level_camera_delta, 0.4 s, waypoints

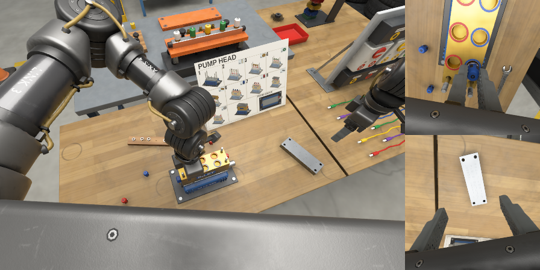R 435 499 303, 0 100 1, -76 1 -65, 76. L -36 580 206, 0 100 0, 34 0 -94, 16. Base. Head 3 60. Camera 751, 0 87 50, 100 0 0

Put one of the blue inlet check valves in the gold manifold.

R500500500 L499511500500500500484 B500500500
